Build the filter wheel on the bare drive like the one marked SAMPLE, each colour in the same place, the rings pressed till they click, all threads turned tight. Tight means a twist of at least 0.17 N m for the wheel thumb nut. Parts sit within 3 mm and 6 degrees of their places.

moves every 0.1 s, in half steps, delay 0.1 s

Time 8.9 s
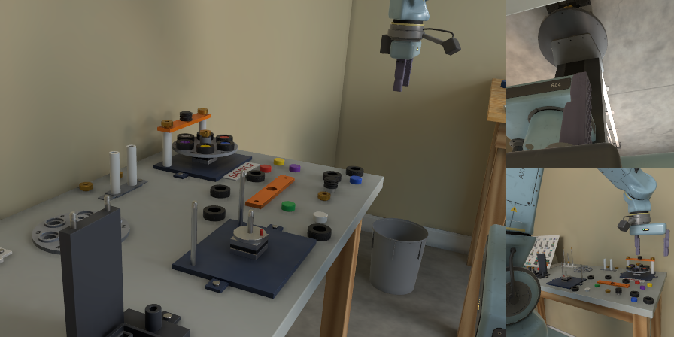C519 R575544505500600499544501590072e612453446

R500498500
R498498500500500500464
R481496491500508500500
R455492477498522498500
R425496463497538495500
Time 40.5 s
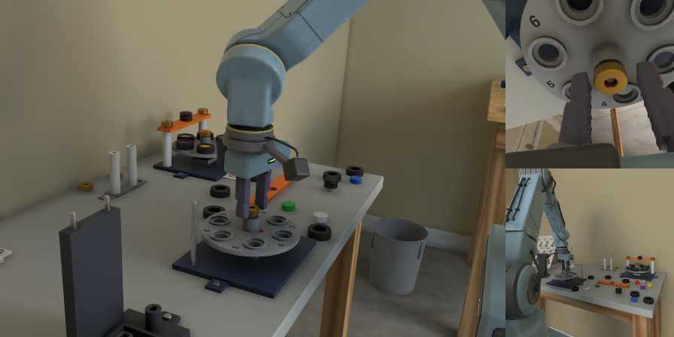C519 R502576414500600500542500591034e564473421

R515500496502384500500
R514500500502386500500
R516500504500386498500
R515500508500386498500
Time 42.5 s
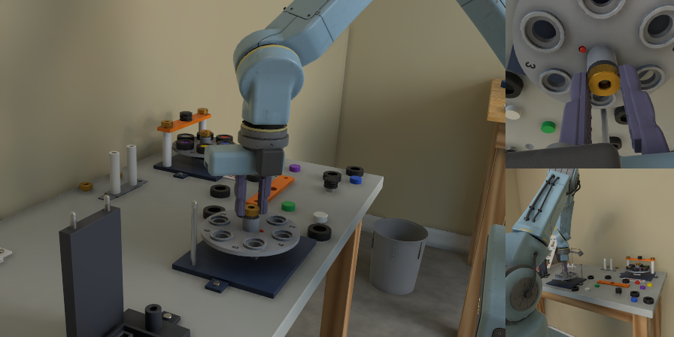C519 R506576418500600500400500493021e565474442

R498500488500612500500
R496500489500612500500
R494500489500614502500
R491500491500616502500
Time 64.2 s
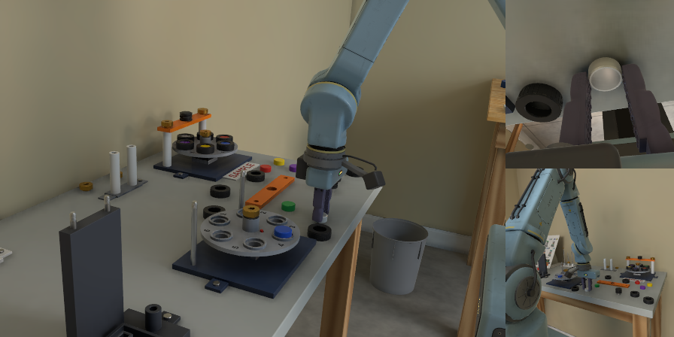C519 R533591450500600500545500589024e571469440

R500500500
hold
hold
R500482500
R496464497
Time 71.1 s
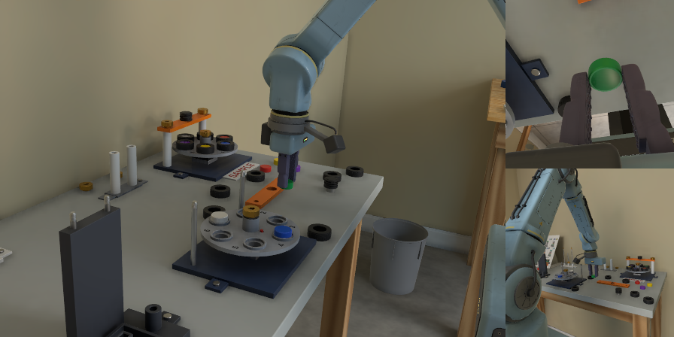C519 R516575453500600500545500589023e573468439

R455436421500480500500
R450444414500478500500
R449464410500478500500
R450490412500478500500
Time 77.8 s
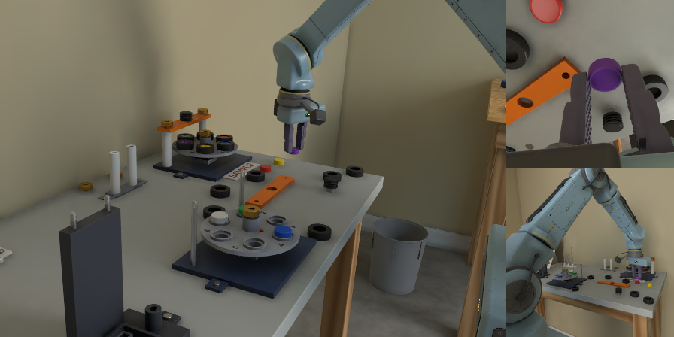C519 R522576505500600500576500565023e572476462

R465452392500476500500
R464462388500474500500
R461468381500472500500
R461472381498472500500
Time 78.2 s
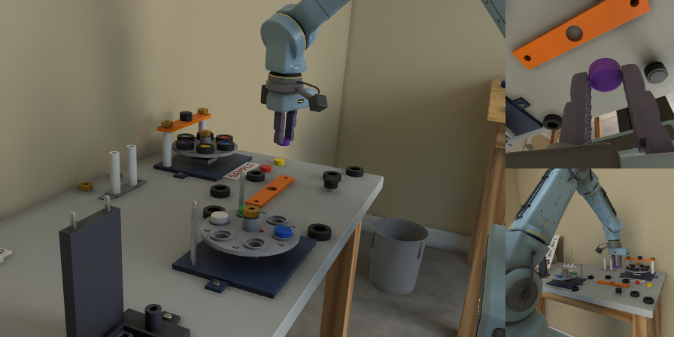C519 R515567480499600500561500579023e574469449

R463478381498474500500
R461482383500474500500
R459486379500472500500
R461490379500472500500
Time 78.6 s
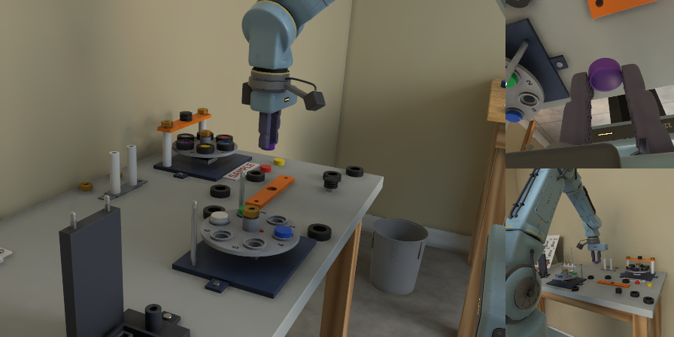C519 R507563453500600500544500590023e573467438

R463498381500472500500
R461504381500474500500
R461514381500474500500
R462524385500474500500
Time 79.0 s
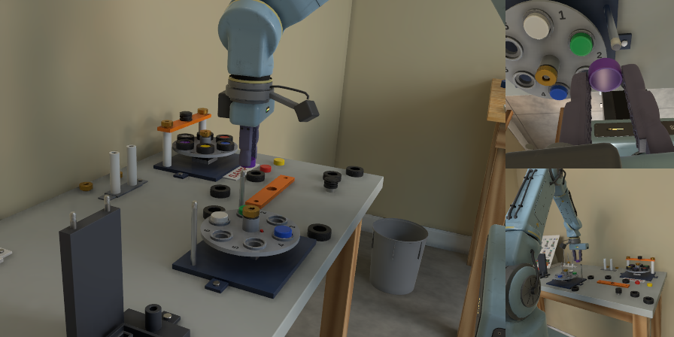C519 R498564424500600501522499598023e568470428

R468540398498476500500
R472554413498480500500
R482556445500488502500
R492548475500496502500
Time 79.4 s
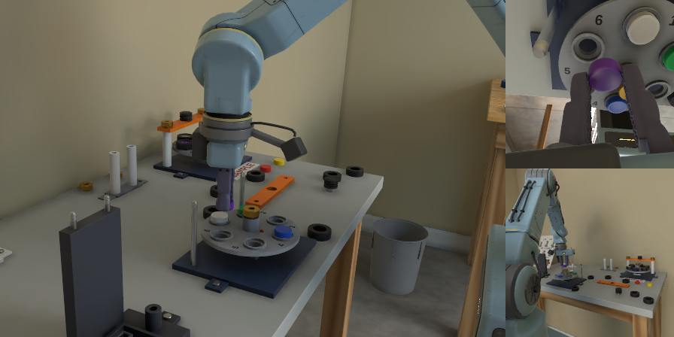C519 R493574408500600500509500600023e559477420

R499530494500498500500
hold
hold
R500498500
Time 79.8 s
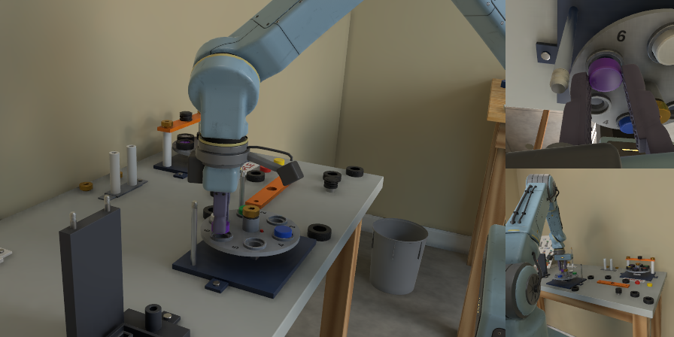C519 R493578407500600500508500600023e558479420

hold
R500506500
R502510502
R502514502
R502516502
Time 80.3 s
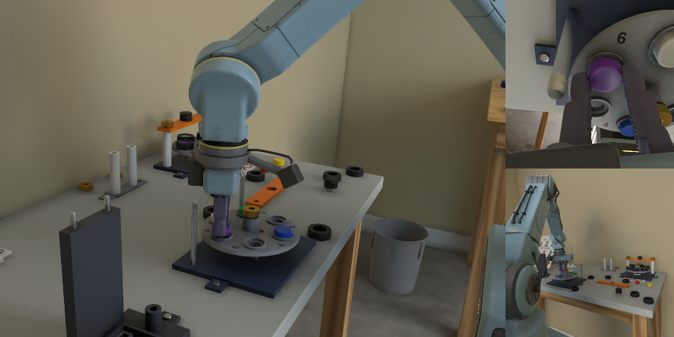C519 R493580407500600500509500600023e557480420

R500512500
hold
hold
R502504502498500498500
R502498502
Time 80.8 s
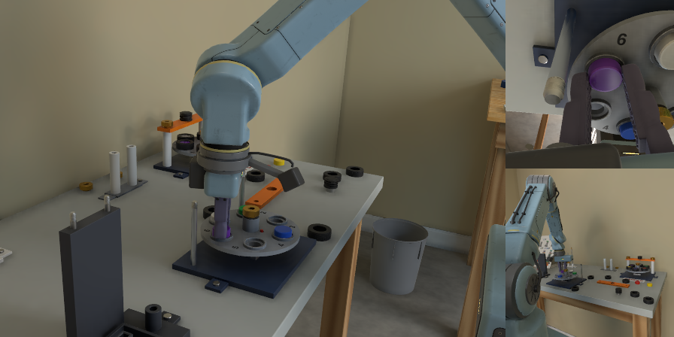C519 R493580407500600500509500600023e557480420

R502504502
R502510500
R500510500500500498500
hold
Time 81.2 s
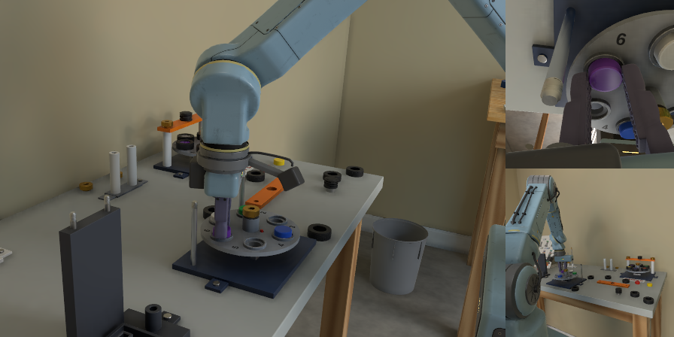C519 R493581407501600500509500600023e556480420

hold
R500506500500500500510
R500506498500500500506
R500504498
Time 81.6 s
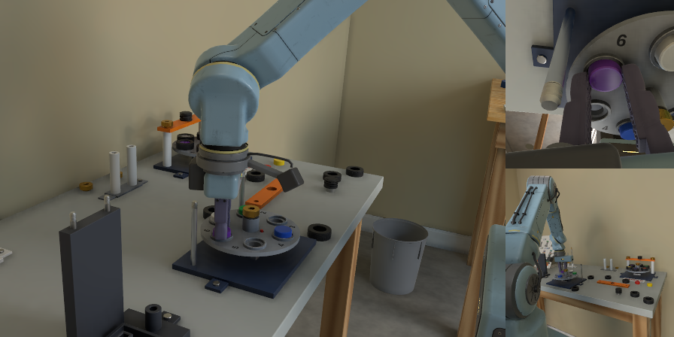C519 R493581407501600500509500600027e556481420

R500496498
R500482498
R500462502500500500504
R503442519500504500500
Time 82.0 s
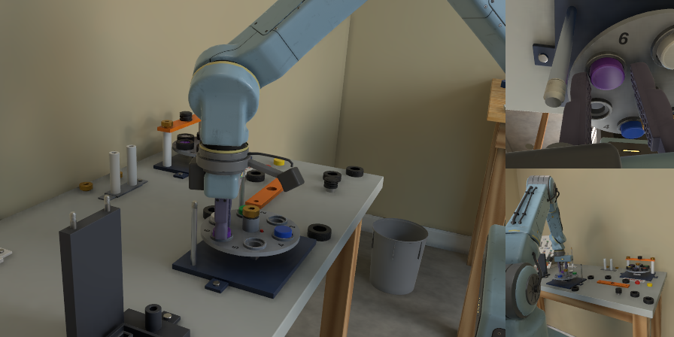C519 R493578407501600500509500600029e558479420

R508430542500510500500
R518440573500516500500
R522458596500520500500
R524476611500522500500
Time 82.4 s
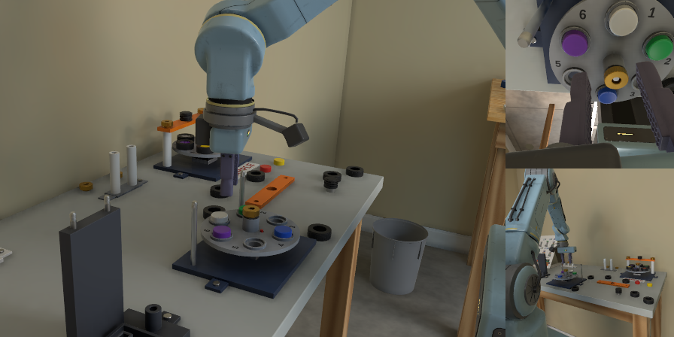C519 R496565419501600500518500598033e566472426

R526490615500524500500
R525500617500524500500
R526506615500524500500
R526512615500524500500
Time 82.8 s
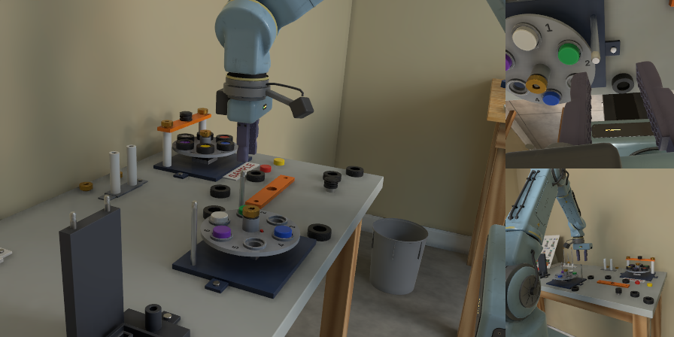C519 R502563448501600499538500593033e569470436

R528516615500524500500
R528520615500524500500
R526520613502524500500
R524522613502524500500
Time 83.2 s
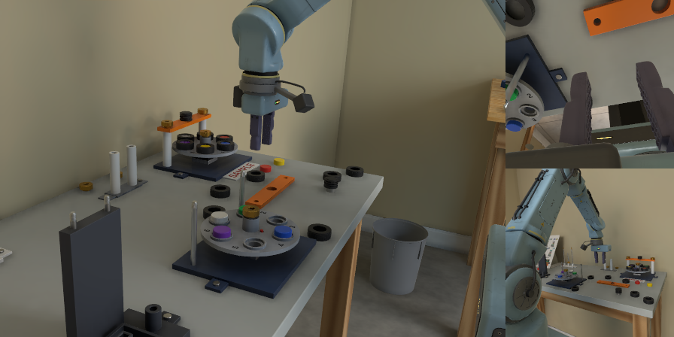C519 R507567473500600499554500584033e570472447

R526526613500524500500
R526530611500522500500
R526532611502522500500
R525534609502522500500
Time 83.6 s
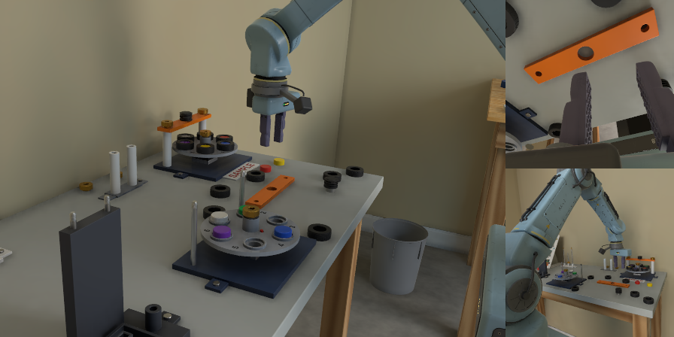C519 R512573495500600499567500575034e568478460

R525536609500524500500
R522540598500522502500
R520542586502518502500
R515538565502514500500
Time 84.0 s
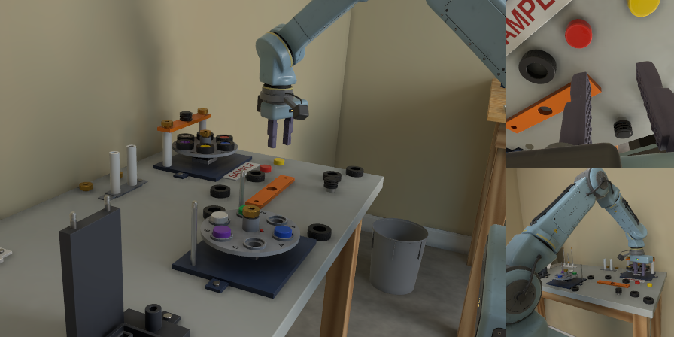C519 R516581518500600499578501562033e566487473

R508532542500508500500
R504518517500504500500
R501506504
hold
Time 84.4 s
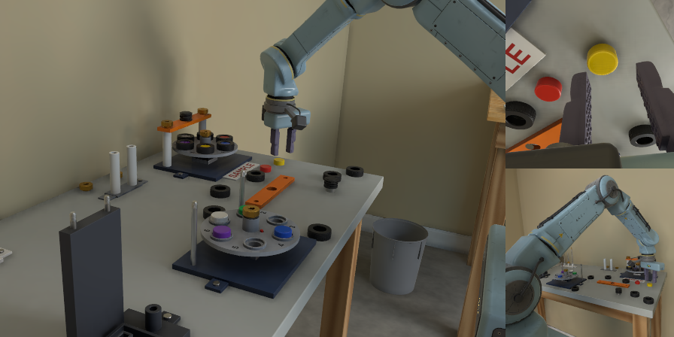C519 R518587526500600500582500558033e565491477

hold
R496508497
R493516495
R492518497
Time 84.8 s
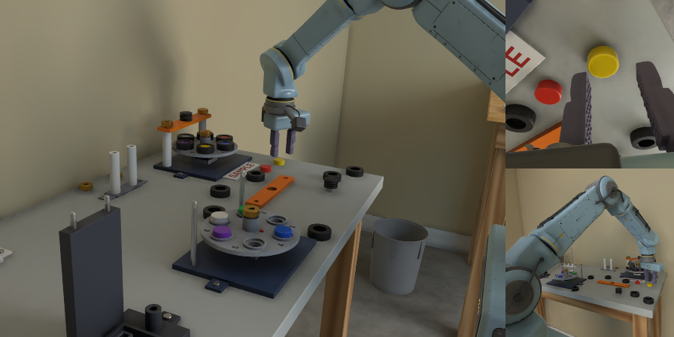C519 R517589525500600500582500558033e564492477

R498516500
R500512500
R500506500500500500487
R500502500
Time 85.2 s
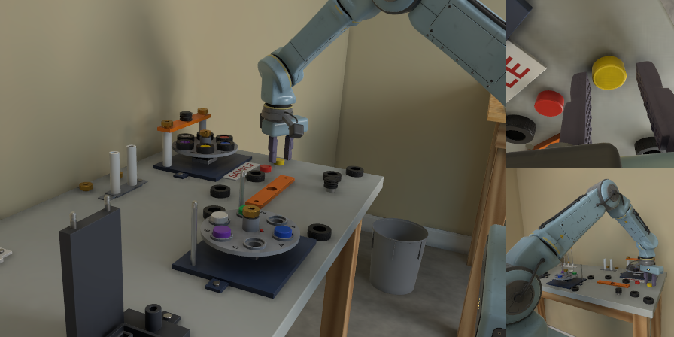C519 R517591525500600500582500558033e563494478

R502500500
hold
hold
hold
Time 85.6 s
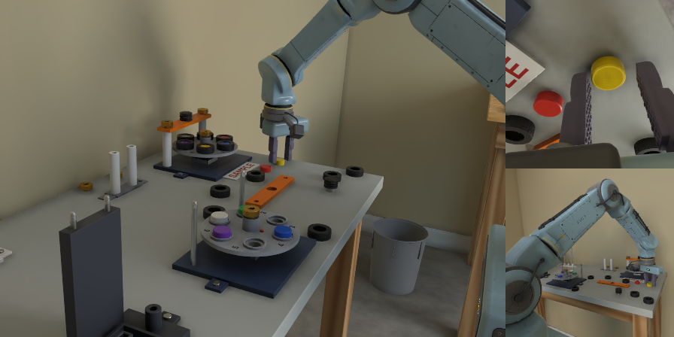C519 R517591525500600500582500558028e563494478

hold
hold
hold
R500484500500500500495
R501464496500498500500
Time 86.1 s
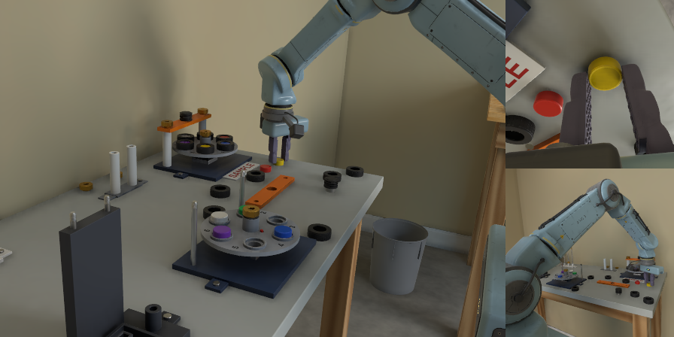C519 R517590525500600500582500558023e564493477

R497450467500492500500
R492450432500486500500
R486454401500480500500
R486462387500476498500
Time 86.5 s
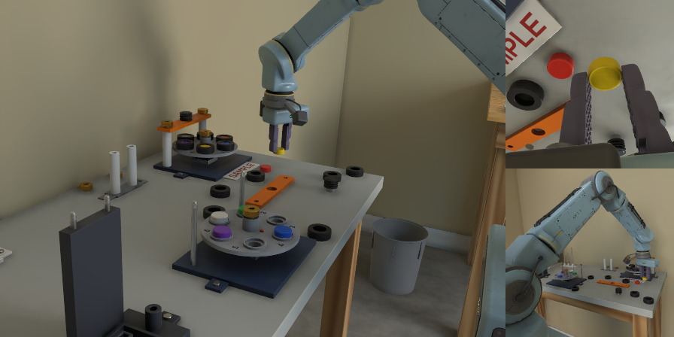C519 R516580515499600500577500564023e567483468

R485468383500474498500
R484472376500474500500
R486476377498474500500
R485478379498474500500
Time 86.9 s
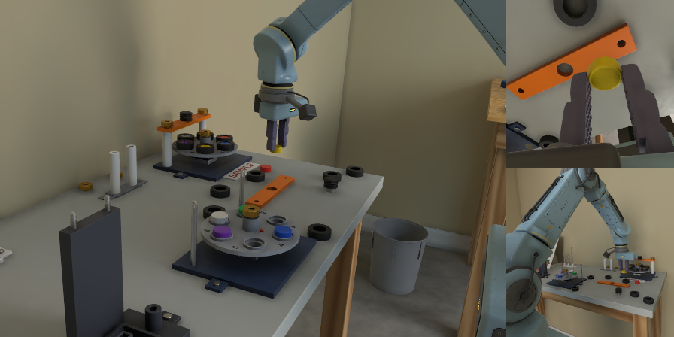C519 R513574488500600500563500578023e570473453

R485480379500474500500
R484480376500474500500
R483482378500474500500
R484484376498472500500
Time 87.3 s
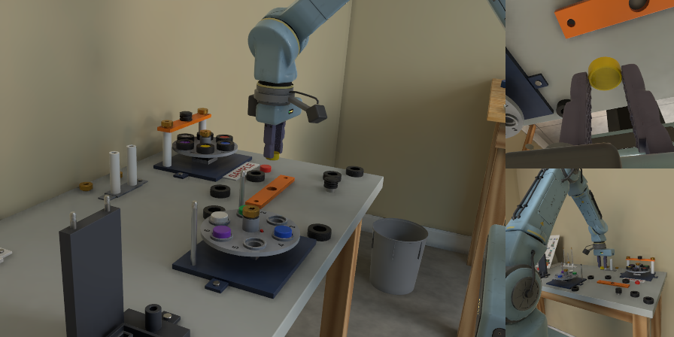C519 R511569461500600500546500589023e572468440

R484484374498474500500
R484488376500474500500
R484488372500472500500
R486488377500474500500
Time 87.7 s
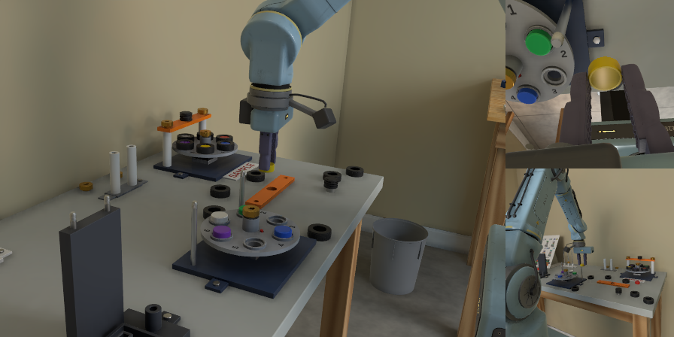C519 R507566430500600500524500597023e573467429

R485492379500474500500
R485500381500474500500
R489528409498482500500
R492554444498488500500
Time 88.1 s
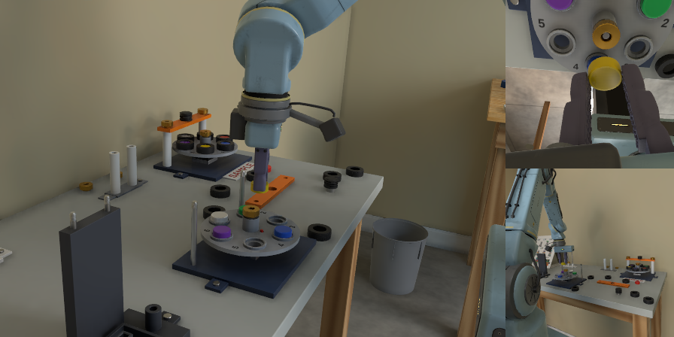C519 R505565407500600500507500600023e570469420

R494564471
R499554492
R502528502
R500510502
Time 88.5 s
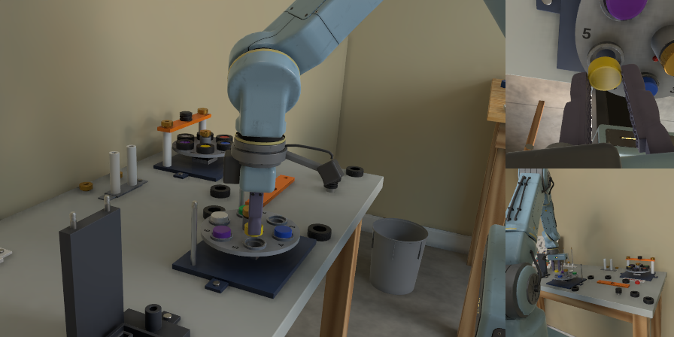C519 R505578402500600500504500600023e564473418

hold
R500500500
hold
R502504500
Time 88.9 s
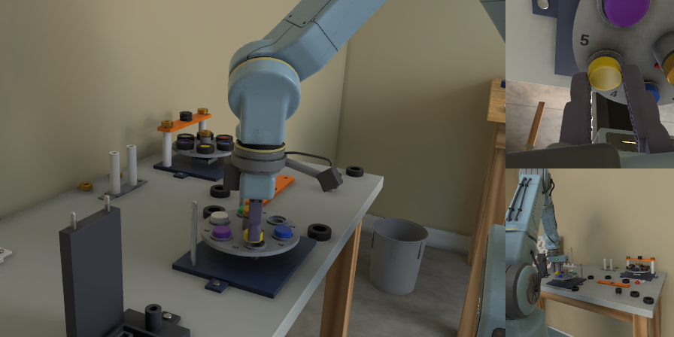C519 R504578402500600500504500600023e564474418

R504510503
R502514502
R500514500
R500510500
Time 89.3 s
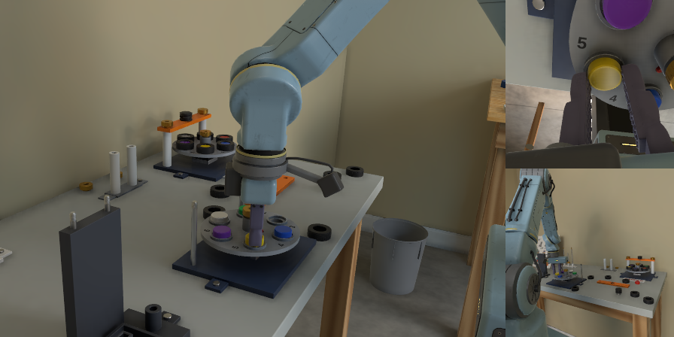C519 R505580402500600500504500600023e563474418

hold
hold
R500506498500500500510
R500506498500500500507
R501504496
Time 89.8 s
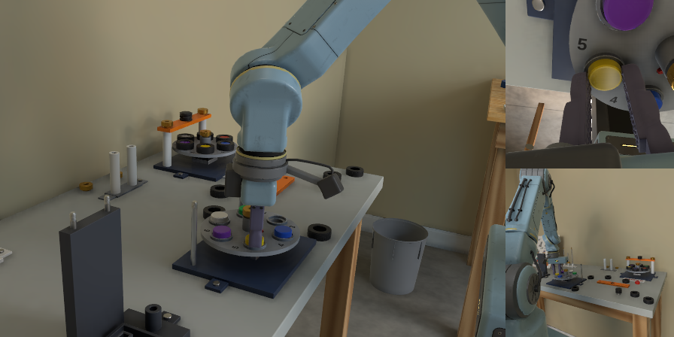C519 R505581402500600500504500600031e563475417

R498496498
R498480498
R500460502500500500503
R502434514500502500500
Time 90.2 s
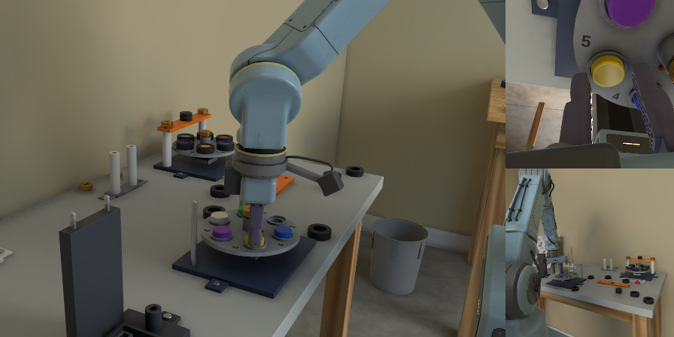C519 R505575402500600500504500600033e565473418

R502418531500506500500
R505422565500514500500
R506438598500520500500
R505464616500524500500
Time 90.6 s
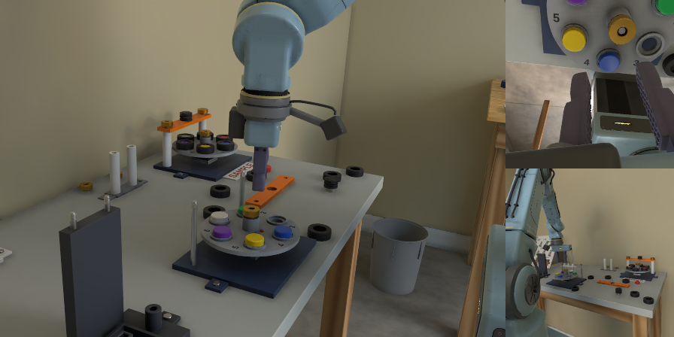C519 R506559419500600500516500599033e574466424

R506484622500526500500
R508502626500526500500
R507512628500526500500
R508520624500526498500
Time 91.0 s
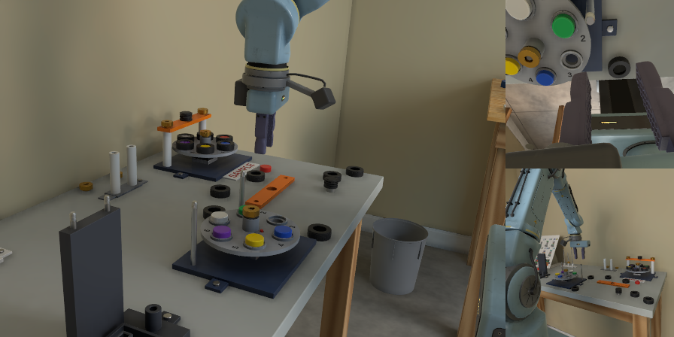C519 R506560443500600500533501594033e575466434

R508524623500526498500
R508528623502526500500
R506532624502526500500
R507538616500524500500
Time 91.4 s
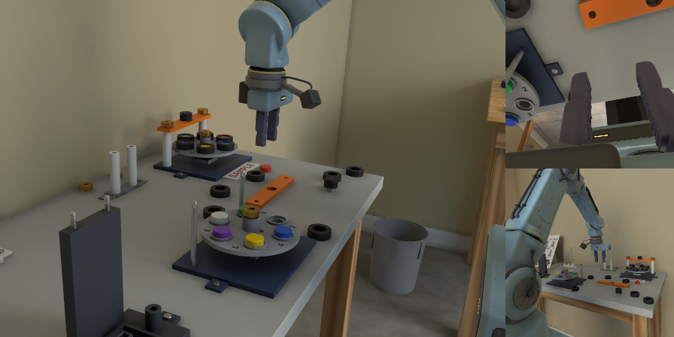C519 R508566470500600500551500586033e571470446

R507542618500524500500
R507546620502526500500
R506548612502524500500
R507552604500522502500
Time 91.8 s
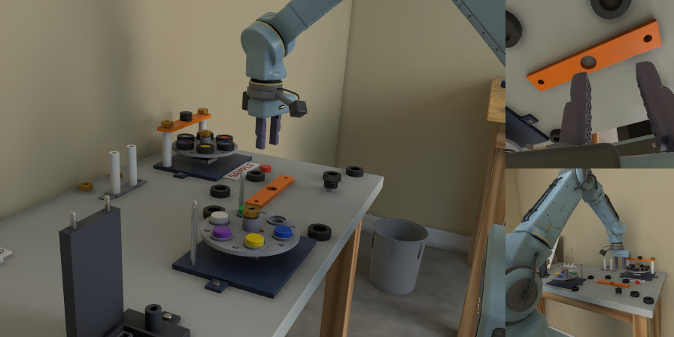C519 R509577499500600500568500573033e565480459

R508554596500520502500
R504548567500514500500
R502538539502508500500
R501522518502504500500
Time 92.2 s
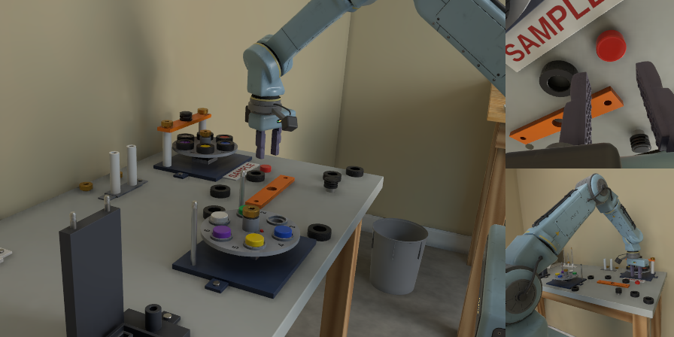C519 R509586512500600500574500567033e561489469

R499506506
hold
hold
R498516498
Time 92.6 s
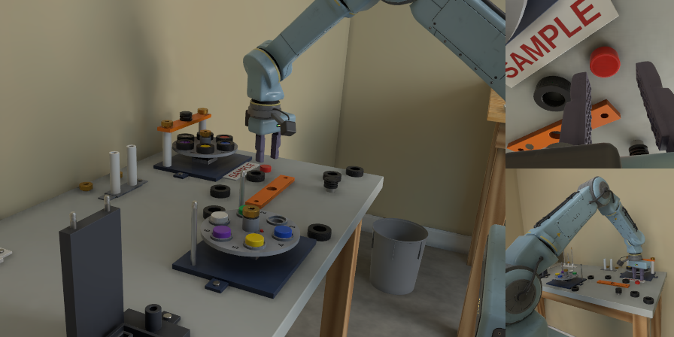C519 R509587512500600500575500566033e561490470

R499528496
R499524496
R500508498500500500488
hold
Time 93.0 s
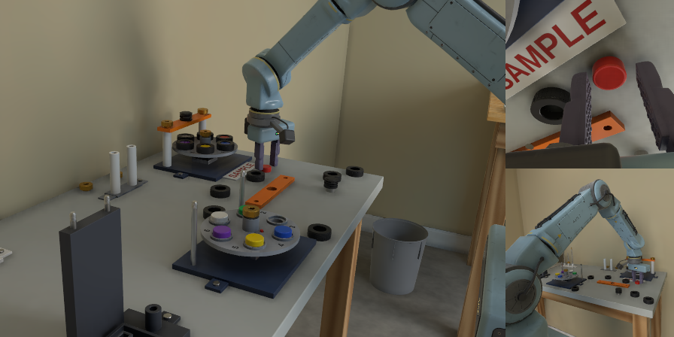C519 R509591512500600500575500566032e560492470

R502502502
hold
R500500500500500500495
R500500500
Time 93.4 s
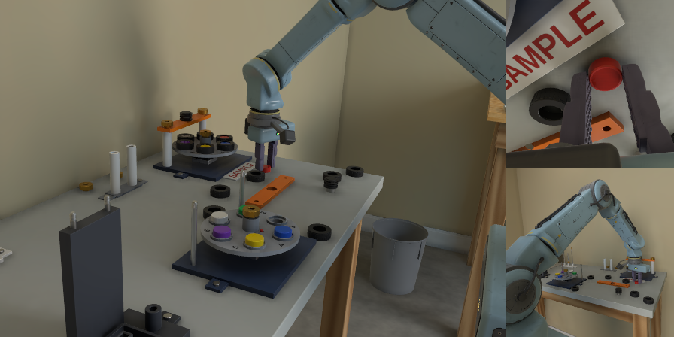C519 R509591512500600500575500566024e560492470

hold
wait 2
R500484500
R501464496
R501452468500494500500
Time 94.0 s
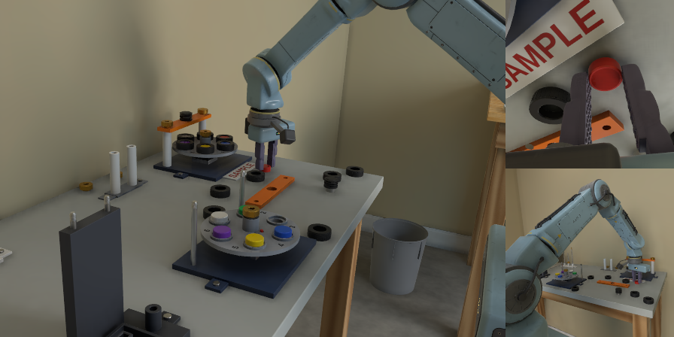C519 R509589512500600500575500566023e561490469

R501452436500486500500
R501460409500482500500
R502468391498478500500
R503478381498476500500
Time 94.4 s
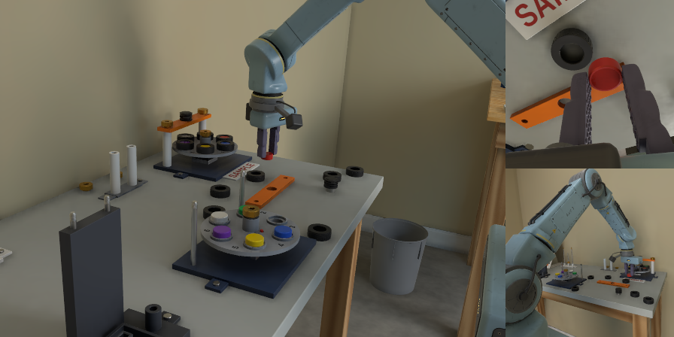C519 R510579496500600500567500574023e565479458

R504484379500474500500
R503490381500474500500
R503492383500476498500
R501494381500476498500
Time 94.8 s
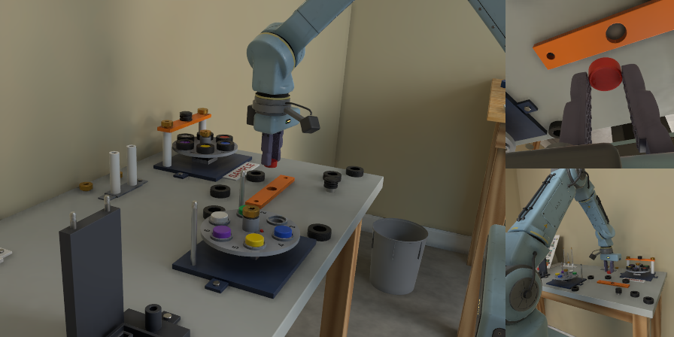C519 R511576470500600500552500586023e569472445

R502494379500476500500
R503498381498476500500
R503500381498474500500
R502504389500476500500
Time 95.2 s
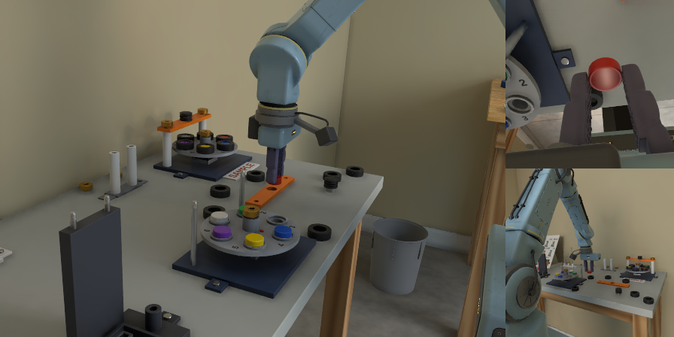C519 R513575443500600500534500594023e571468434

R502506401500480500500
R501512421500484500500
R502514448500490500500
R500510476498494500500
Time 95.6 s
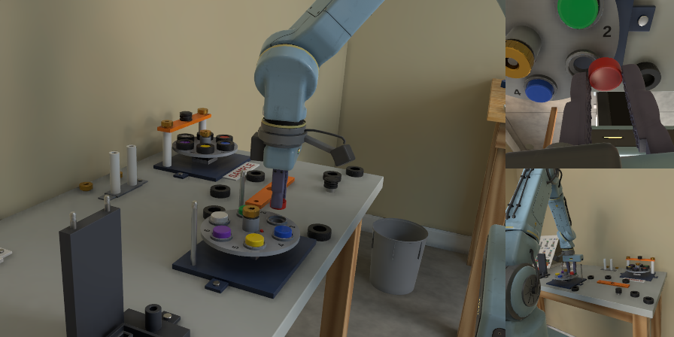C519 R513577424500600501521499598023e570468426

R499502492
hold
hold
R498504502
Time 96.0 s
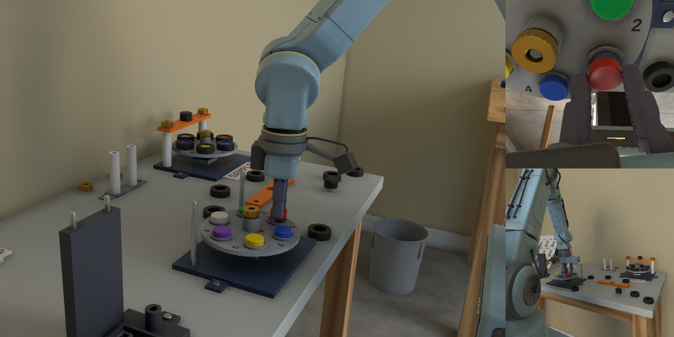C519 R513578422500600500519500598023e570469426

R497508504
R497514504
R500516502
R500510500
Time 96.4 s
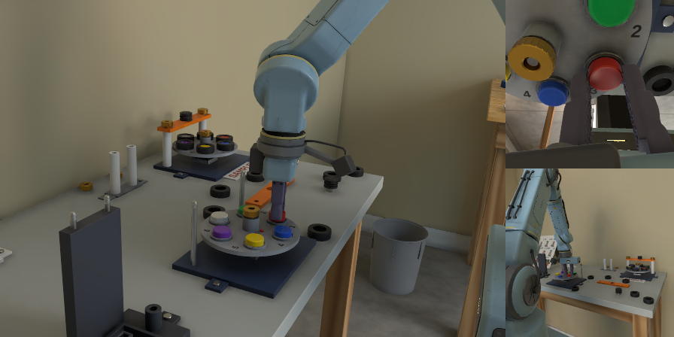C519 R513580422500600500519500598024e568470426

R500510500500500500500
hold
hold
R500506500500500500510
